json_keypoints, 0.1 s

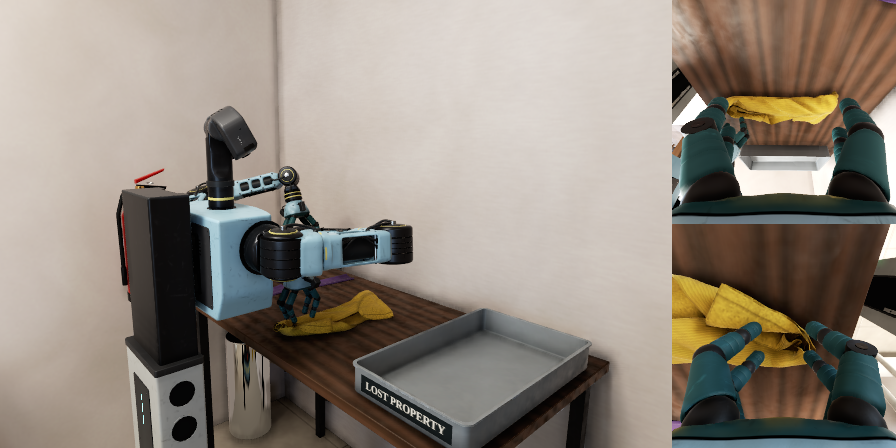R 279 5 68, 1 1 -100, -100 0 -1, 45, tips 19 -31 131, 19 30 131, -19 31 131, -19 -31 131. L 453 229 222, 0 -34 -94, 100 0 0, 112, tips 19 66 131, 19 -66 131, -19 -66 131, -19 66 131. Base. Camera -434 -1013 562, 63 75 -18, 77 -64 0
{"right": {"points": [278.7, 4.0, 187.8, 311.8, 4.7, 67.9, 246.9, 4.5, 67.6], "thumb": [18.6, -30.8, 131.1], "index": [18.6, 30.3, 131.0], "middle": [-18.6, 30.8, 131.1], "ring": [-18.6, -31.2, 131.1]}, "left": {"points": [453.4, 270.2, 334.3, 518.9, 229.2, 221.4, 387.2, 229.0, 221.8], "thumb": [18.5, 66.1, 131.0], "index": [18.6, -66.1, 131.0], "middle": [-18.6, -66.1, 131.0], "ring": [-18.6, 66.1, 131.0]}, "base": [0.0, 0.0, 0.000]}

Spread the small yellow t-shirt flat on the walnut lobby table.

{"right": {"points": [279.5, 3.1, 215.4, 312.2, 3.7, 95.5, 247.7, 3.5, 95.3], "thumb": [18.6, -30.6, 131.3], "index": [18.6, 30.4, 131.0], "middle": [-18.6, 31.1, 131.0]}, "left": {"points": [453.3, 270.2, 334.3, 518.8, 229.3, 221.3, 387.1, 229.1, 221.7]}, "base": [0.0, -0.1, 0.000]}
